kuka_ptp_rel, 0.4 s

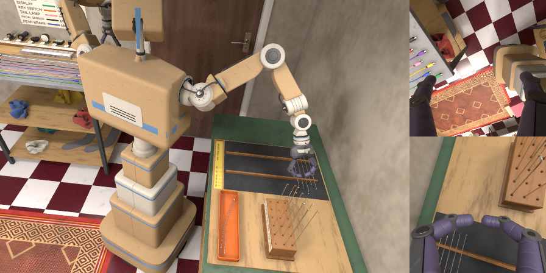R joints 134 32 111 105 5 14 -5, 71 -740 167, -34 -40 -85, -56 81 -16, 10, tips 0 -14 130, 0 13 130. L joints -24 133 19 101 -69 35 -146, 348 468 244, 0 0 -100, -1 -100 0, 126, tips 0 75 146, 0 -74 147. Torso joints 542. Base. Camera -798 -649 1030, 68 28 -68, 46 -88 9

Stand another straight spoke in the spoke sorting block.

R: PTP_REL {A1 3.57, A2 14.15, A3 5.72, A4 -8.82, A5 5.66, A6 -3.61, A7 3.41}
R: GRIP(10.1)
L: PTP_REL {A1 0.02, A2 0.07, A3 0.00, A4 -0.09, A5 -0.04, A6 0.10, A7 -0.06}
